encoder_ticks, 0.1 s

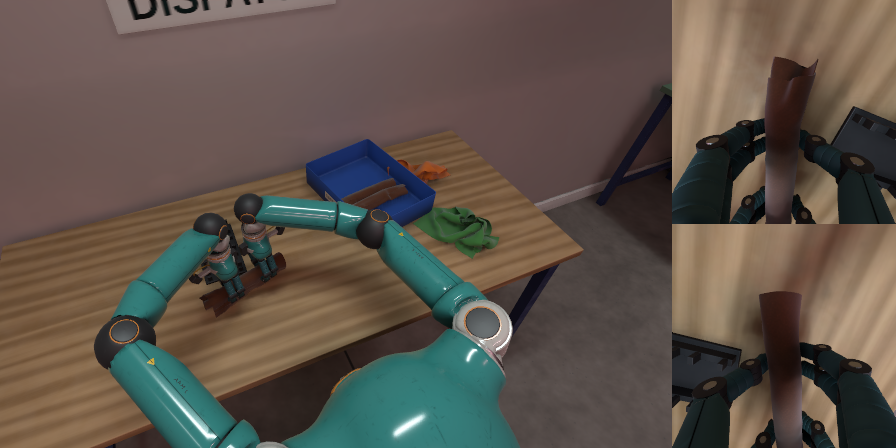R joints 112 27 -65 61 86 -99 -130, 587 7 73, 0 -1 -100, -99 -14 0, 25, tips 0 -21 145, 12 20 147, -12 22 147. L joints 121 50 -89 80 -74 84 62, 574 107 73, -1 0 -100, 99 14 -1, 23, tips 0 19 145, 12 -21 147, -12 -21 147. Torso joints 410. Base. Camera -94 229 977, 57 -39 -72, -56 -83 1
3325,2360,1309,2743,3026,926,563,25,0,-21,145,12,20,147,-12,22,147,3421,2613,1038,2953,1203,3005,2757,23,0,19,145,12,-21,147,-12,-21,147,410,0,0,2048

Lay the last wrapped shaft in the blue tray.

3337,2369,1317,2748,3034,909,574,10,0,12,128,12,-7,136,-12,-7,135,3440,2610,1039,2941,1217,3021,2742,8,0,-12,129,12,6,135,-12,6,135,410,0,0,2048
